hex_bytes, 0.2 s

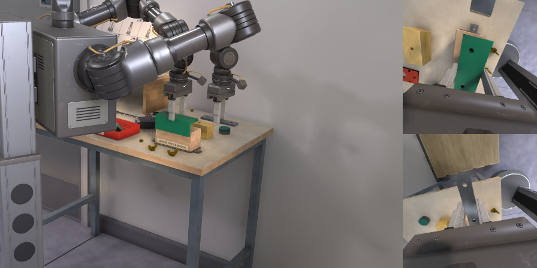R 94 509 1711, 1 100 0, -51 0 -86, 27. L -51 529 1787, 0 100 0, -51 0 -86, 55. Base. Camera 649, 2 32 95, 100 -7 0

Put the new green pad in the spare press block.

800800800800800800FFF8017F8843800800800975800800800
